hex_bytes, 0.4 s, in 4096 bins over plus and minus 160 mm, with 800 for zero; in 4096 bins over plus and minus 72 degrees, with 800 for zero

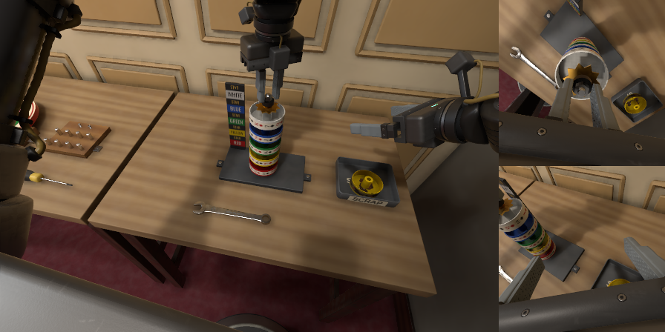R 266 309 383, -40 57 72, 88 0 48, 109. L 42 294 452, 0 100 0, 94 0 35, 25. Base. Head 15 50. Camera 568, 0 77 64, 100 0 0

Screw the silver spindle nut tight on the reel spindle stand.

80080080080080080001B7FF8028027FE8002BEC5B800800800800800
